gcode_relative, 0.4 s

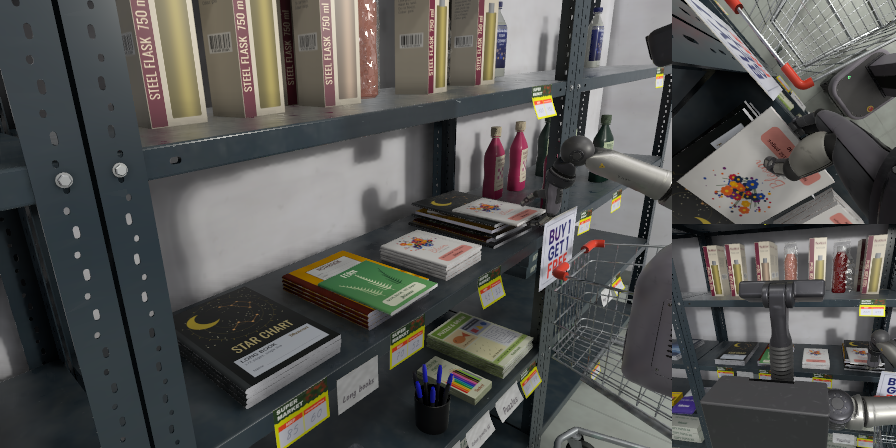R 469 -376 76, 89 -4 -46, -46 2 -89, 27, tips 13 20 104, 18 59 105, 3 59 105, -11 59 102. Base. Camera -21 777 459, 68 -65 -32, -70 -71 -5

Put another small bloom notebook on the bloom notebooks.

G91 G1 X-8.5 Y-0.2 Z22.0 A-1.2 B-22.2 C-0.2 S22.8
M100 (thumb) -0.1 3.1 0.0
M100 (index) 0.0 -2.9 0.0
M100 (middle) 0.0 -3.2 0.7
